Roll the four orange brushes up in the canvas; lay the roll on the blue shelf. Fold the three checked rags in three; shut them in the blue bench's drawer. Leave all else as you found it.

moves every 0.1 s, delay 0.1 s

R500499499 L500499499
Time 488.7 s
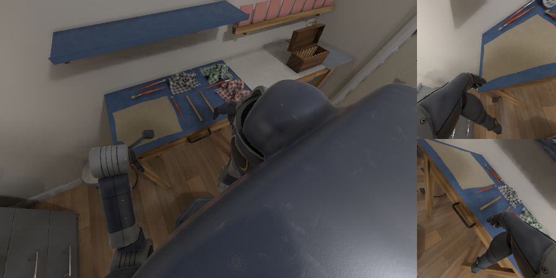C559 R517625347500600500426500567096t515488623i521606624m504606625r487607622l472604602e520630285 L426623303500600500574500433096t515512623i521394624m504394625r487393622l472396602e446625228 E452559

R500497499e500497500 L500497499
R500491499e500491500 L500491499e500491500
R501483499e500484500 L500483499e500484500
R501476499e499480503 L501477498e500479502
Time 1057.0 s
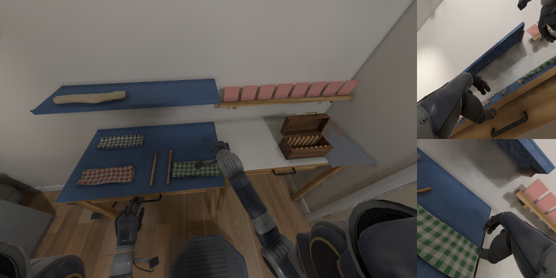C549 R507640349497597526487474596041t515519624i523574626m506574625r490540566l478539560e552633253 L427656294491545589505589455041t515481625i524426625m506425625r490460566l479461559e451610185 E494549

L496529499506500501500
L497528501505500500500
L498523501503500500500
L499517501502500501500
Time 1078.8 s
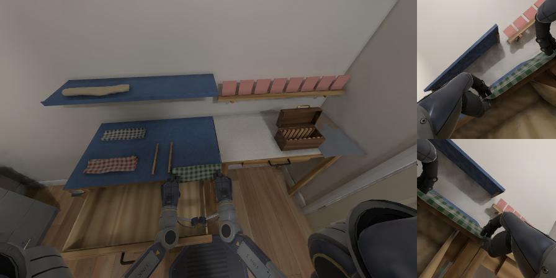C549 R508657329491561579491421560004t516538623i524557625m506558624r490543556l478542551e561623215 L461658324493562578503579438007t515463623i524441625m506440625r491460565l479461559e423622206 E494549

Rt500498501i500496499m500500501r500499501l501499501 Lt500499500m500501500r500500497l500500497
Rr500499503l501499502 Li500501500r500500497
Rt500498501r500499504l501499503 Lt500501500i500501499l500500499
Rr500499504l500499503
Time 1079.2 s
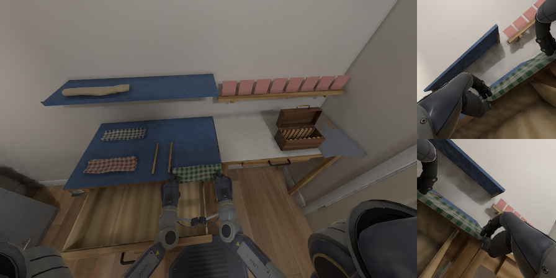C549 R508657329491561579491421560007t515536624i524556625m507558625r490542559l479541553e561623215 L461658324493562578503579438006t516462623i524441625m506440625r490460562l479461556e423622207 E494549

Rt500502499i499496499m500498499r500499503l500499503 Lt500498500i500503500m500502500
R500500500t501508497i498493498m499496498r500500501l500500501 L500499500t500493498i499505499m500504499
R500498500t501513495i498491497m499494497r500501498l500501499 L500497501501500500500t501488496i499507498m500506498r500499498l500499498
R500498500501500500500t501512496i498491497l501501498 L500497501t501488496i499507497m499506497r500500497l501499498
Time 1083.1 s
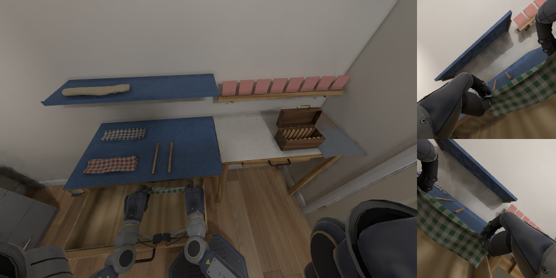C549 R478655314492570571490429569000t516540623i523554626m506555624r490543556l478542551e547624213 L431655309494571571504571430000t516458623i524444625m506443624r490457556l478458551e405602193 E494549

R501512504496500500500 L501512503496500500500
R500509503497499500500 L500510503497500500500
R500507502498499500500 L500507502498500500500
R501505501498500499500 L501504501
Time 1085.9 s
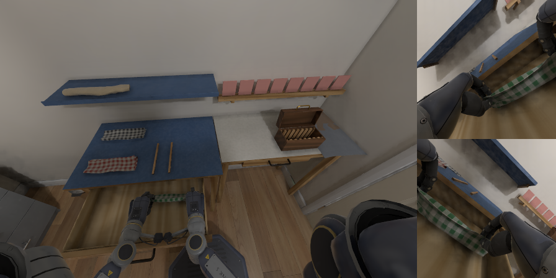C549 R479671309494587550487450586000t516540623i523554626m506554624r490543556l478542551e539619207 L431671304496587550505550413000t516458623i524444625m506444624r490457556l478458551e416606188 E494549

R502508493494500499500e496497497 L502507492494500499500
R501508493494500499500e499499499 L501508492494500499500
R501508493495500500500e501500499 L501508493495500500500e511501497
R501508493496500500500e502501500 L502508494496500500500e497499500
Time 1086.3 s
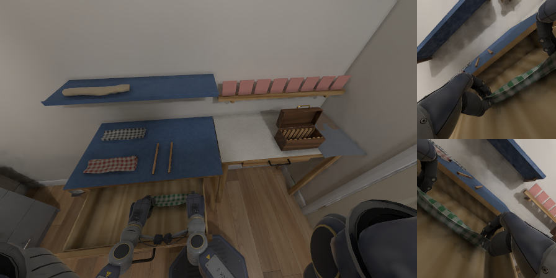C549 R479674306495591542487458590000t516540623i523554626m506554624r490543556l478542551e538618206 L431674301497591542506542409000t516458623i524444625m506444624r490457556l478458551e424607186 E494549

R501508495496500500500e503502501 L501507495497500499500
R501505497e503503503 L500506496497500500500
R501503498499500499500e504503504 L500504498
Re503502503
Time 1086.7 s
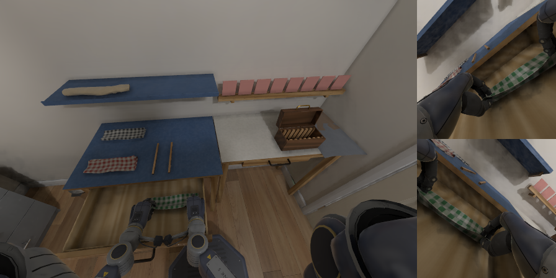C549 R479677303495592538487462592000t516540623i523554626m506554624r490543556l478542551e540619207 L432677299497593537506537407000t516458623i524444625m506444624r490457556l478458551e420606187 E494549

hold
hold
R501500500
hold
Re506504505
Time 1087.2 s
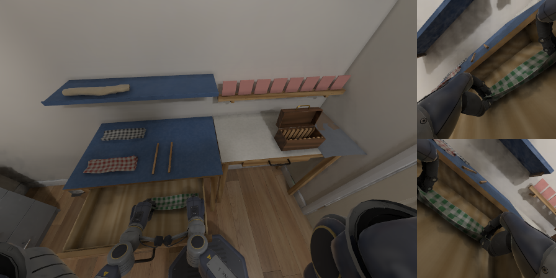C549 R479677303496593538487462592000t516540623i523554626m506554624r490543556l478542551e540619207 L432678299497593537506537407000t516458623i524444625m506444624r490457556l478458551e420606187 E494549

Re512508510
Re513509511
R500499498496500500500t500506498i499495498m500499499r500500501l501499501e508506509 L502499498497500499500t500494498i499503499m500502499r500501501l500501501
R499499496492500500500t499495501i500506500m500507501r500499502l501497503e499501502 L503498496493500499500t499506500i500494500m501494500r500502504l501502503
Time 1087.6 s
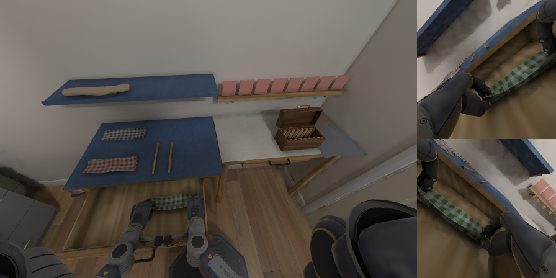C549 R479677303495593538487462592000t516540623i523554626m506554624r490543556l478542551e544622211 L432677299497593537506537407000t516458623i524444625m506444624r490457556l478458551e420606187 E494549

R499499496490500499500t499485501i500515500m500514501r500497506l501498507 L502499497489500499500t499516502i500487501m501487501r500501506l501503506
R500499497488500498500t499483502i501517500m500514501r500498508l500499504 L500499497488500499500t499519502i500486501m500486501r500502508l500501505
R501498496487500499500i500511500l500500503 L501499496488500499500t500513501m500492501l500501503
R502498495488500499500i500504500l500500502 L502499494488500499500i500497500l500500502
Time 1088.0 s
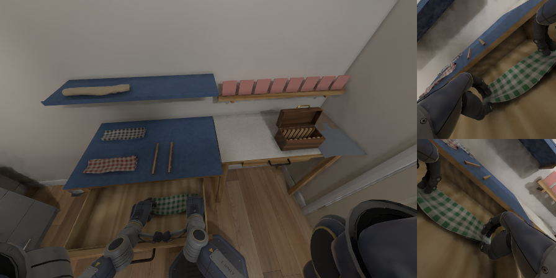C549 R479677301497598521487479597028t515526624i524569625m506568625r490540564l479540557e540621210 L432677296499598521506521402028t515474625i524431626m506431625r490460564l478461557e395599201 E494549

R502499492490500499500t500499500r500500502 L503499492489500499500
R502500491491500499500l500500502e499501503 L502499491491500499500r500500501l500500502
R501499490494500500500e502501502 L502499490494500500500
R502499491497500500500 L502499491496500500500
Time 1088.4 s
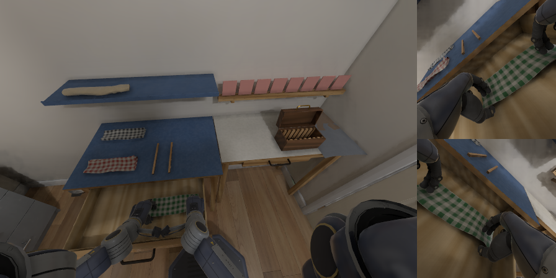C549 R480677297499600507487493599032t515523624i523570625m506570625r490540566l478539559e539621211 L433677293501600507506507400032t515477624i524430626m506430625r490460566l478461558e388595208 E494549

R502496492498500500500 L502495493
R501491495 L501491495
R501486499501500500500 L501486498e495491500
R501481502502500500500 L501480502502500500500e494490501
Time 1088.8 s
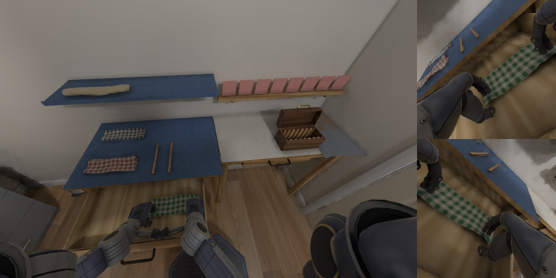C549 R480674294498600504487496599032t515523624i523570625m506570625r490540566l478539559e539620209 L433675289501600504506503400032t515477624i524430626m506430625r490460566l478461559e386592208 E494549

R500476506502500500500 L500476506e499493495
R500472510502500500500e498504507 L500472510502500500500e504498490
R500470512503500501500e499507511 L500470512503500501500e507502489
R499470514504500501500e499509515 L499470514504500501500e509505490
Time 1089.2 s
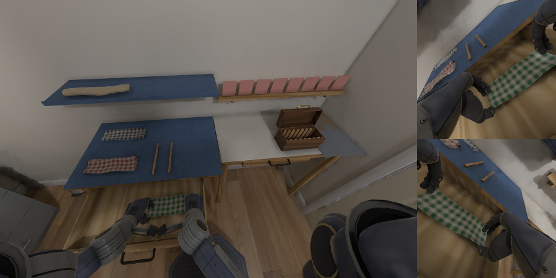C549 R480665297499600507487493599032t515523624i523570625m506570625r490540566l478539559e538621210 L433665292501600506506506400032t515477624i524430626m506430625r490460566l478461559e386590206 E494549

R499474515504500500500e497508516 L499474515504500500500e509507493
R500481514503500500500 L500480513503500500500e507508497
R500489508 L500489508e505507499
L500496503e502503499
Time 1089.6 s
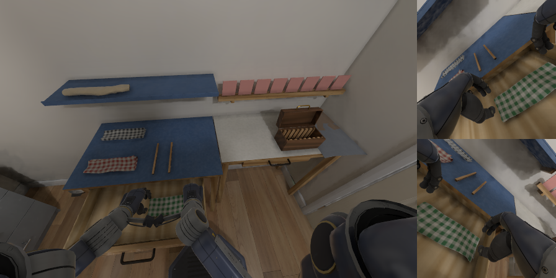C549 R479654303498599512487488598032t515523624i523570625m506570625r490540566l478539559e537624216 L432654299501599511506511401032t515477624i524430626m506430625r490460566l478461559e389592203 E494549

Le501500500
hold
R501500500t500498500i500502500m500502500 Lt500502500i500498500m500497500
R502498502t500489500i500511500m500511500 L502498501t500511500i500489500m500489500
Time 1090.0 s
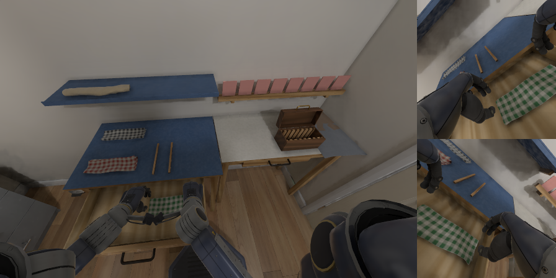C549 R479653304498599512487488598032t515523624i523570625m506570625r490540566l478539559e536624216 L432653299500599512506512401032t515477624i524430626m506430625r490460566l478461559e390593203 E494549

R503496505t500481500i500519500m500519500 L503496504501500501500t500519500i500481500m500481500e504508500
R505493509501500500500t500476500i500524500m500524500 L505493509t500524500i500476500m500476500e508515502
R507490513502500500500t500480500i500521500m500522500 L506490514501500500500t500520500i500478499m500478499e506517509
R509488517502500501500t500486499 L508488517502500500500t500513499i500487499m500486499e502516516
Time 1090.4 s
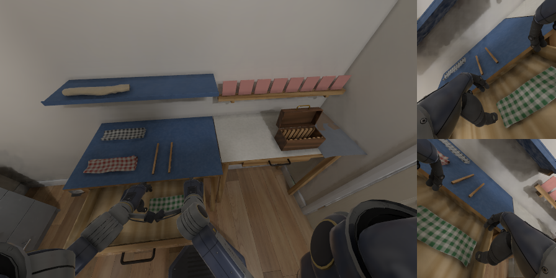C549 R480650307498599513487487598077t515501625i524594626m506593626r490540566l478539559e535625218 L433651303500599513506513401078t515499625i524406626m506407626r490460566l478461559e392599205 E494549

R510488520t500493499i500505499 L509488519t500507499i500494499
R511490521502500500500 L510490520502500500500m500498500
R512493521502500500500 L511493521
R513495521 L512495521501500501500
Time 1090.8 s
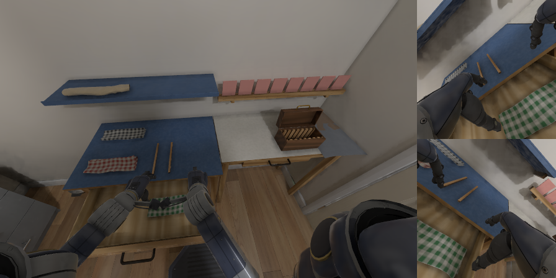C549 R484646315498599515487485598095t515491624i523600626m506603625r490540566l478539559e533626222 L437646310500599515506515401096t515509624i524397625m506397625r490460566l478461559e393604212 E494549

R514497521501500501500 L513497522501500501500
R514499522502500501500 L513498522502500500500e512519525
R514499522 L514498521502500500500e513517524
R514499521501500500500 L513499521e516517523
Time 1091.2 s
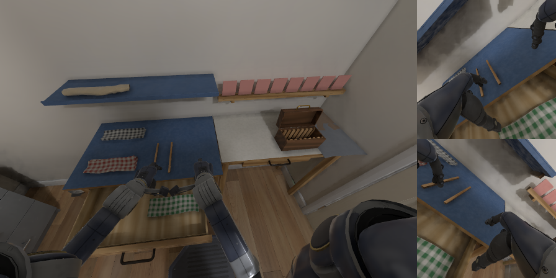C549 R490645326497599517487483598095t515491624i523598627m506603625r490540566l478539559e531628229 L442645321500599517506517402096t515509624i524397625m506397625r490460566l478461559e399616226 E494549

R514499521 L513499521e524520519
R513499520501500500500 L513498520501500500500e533522514
R512498518502500501500 L512498518502500500500e537521510
R509499513 L508499513e531516506
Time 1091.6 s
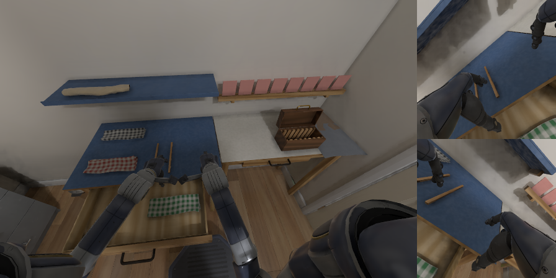C549 R495645334498598518487482597095t515491624i523598627m506603625r490540566l478539559e529629233 L447645330500599517506517402096t515509624i524397625m506397625r490460566l478461559e408623232 E494549

R506499508501500500500 L505499508e522510503
R503499504 L503499504e513505502
hold
hold
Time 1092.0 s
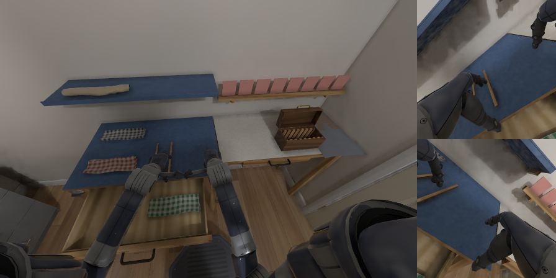C549 R498645339497598519486481597095t515491624i523598627m506603625r490540566l478539559e528629236 L450645334500598518506518402096t515509624i524397625m506397625r490460566l478461559e419628233 E494549

hold
hold
B500504500
B500511500
B500520500
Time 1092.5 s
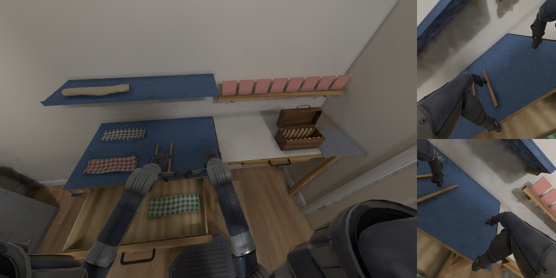C549 R498645339497598519487481597095t515491624i523598627m506603625r490540566l478539559e527629236 L449645334500598519506519402096t515509624i524397625m506397625r490460566l478461559e418628233 E494549

L497500498500500500500 B500529500
B500537500
B500544500
B499550500
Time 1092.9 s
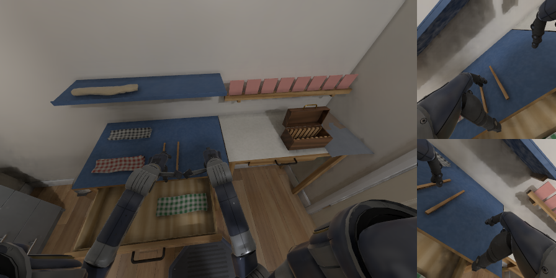C549 R498645339497598519487481597095t515491624i523598627m506603625r490540566l478539559e524629236 L449645334499598518506518402096t515509624i524397625m506397625r490460566l478461559e415628233 E494549

B499555500
B500559500
B500562501
B500564501
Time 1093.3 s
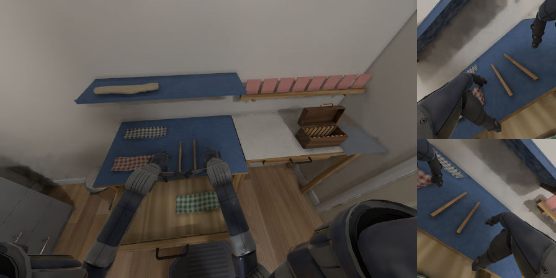C549 R498645339497598519487481597095t515491624i523598627m506603625r490540566l478539559e524629236 L449645334499598518506518402096t515509624i524397625m506397625r490460566l478461559e415628233 E494549

B500564500
B500563500
B499561500
B499557500
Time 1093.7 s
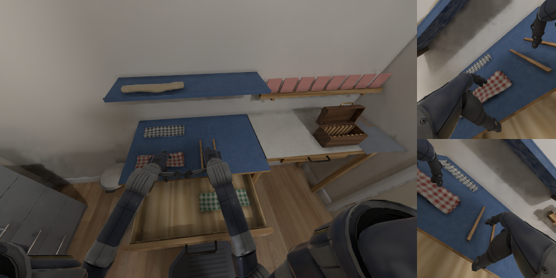C549 R498645339497598519487481597095t515491624i523598627m506603625r490540566l478539559e528629236 L450645334500598518506518402096t515509624i524397625m506397625r490460566l478461559e419628233 E494549

B500552500
B500547500
B500540500
B500532500
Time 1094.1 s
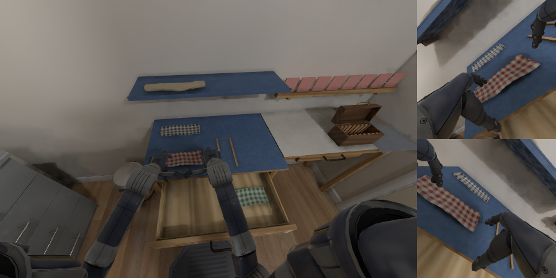C549 R498645339497598519487481597095t515491624i523598627m506603625r490540566l478539559e527629236 L450645334500598518506518402096t515509624i524397625m506397625r490460566l478461559e417628233 E494549

B500524500
B500515500
hold
hold
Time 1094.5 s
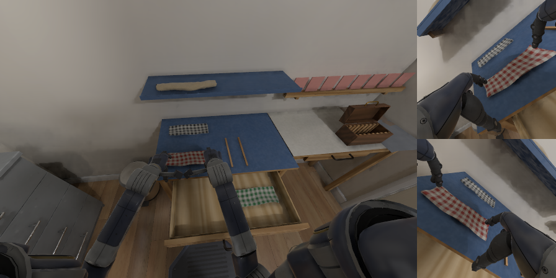C549 R499645339497598519487481597095t515491624i523598627m506603625r490540566l478539559e529629236 L450645334500598518506518402096t515509624i524397625m506397625r490460566l478461559e420628234 E494549

hold
hold
hold
R500504500t500497499i500507498m500503500 L500505500t500501500i500499500m500499500
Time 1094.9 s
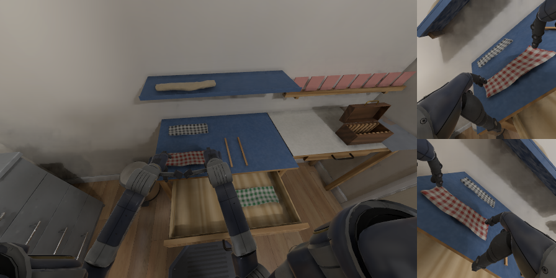C549 R498645339497598519487481597095t515491624i523598627m506603625r490540566l478539559e527629236 L449645334499598518506518402096t515509624i524397625m506397625r490460566l478461559e418628233 E494549

R502509500499500500500 L502510502t500503499i500497499m500497500e509503498
R503511500 L503511503499500500500e514505498
R503512501m500501500 L503510503e512504499
R502511501499500500500 L502510503e510503498
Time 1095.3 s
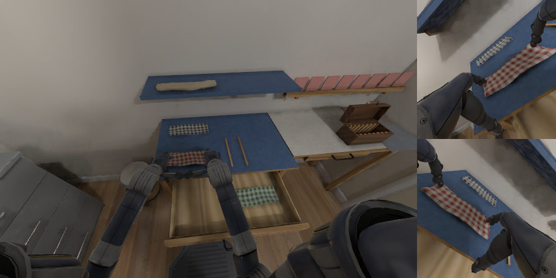C549 R498649340497598518487482597096t515488623i523605625m506606625r490540566l478539559e530629236 L450649335500598517506517402096t515512623i524396625m507394625r490460566l478461559e423629233 E494549

R501510500i500501500 L501511503e510502498
R501511499 L501511501e507501498
R501511499 L501511500
R501509499 L500509499
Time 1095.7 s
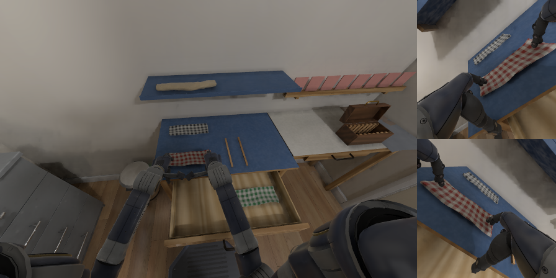C549 R499654340497598517487483598096t515488623i523605625m506606626r490540566l478539559e533630236 L451654337500598517506517402096t515512623i524396625m507394625r490460566l478461559e425630231 E494549

R500507499 L500507499
R500506499 L501506499
R501505499 L501505499
hold
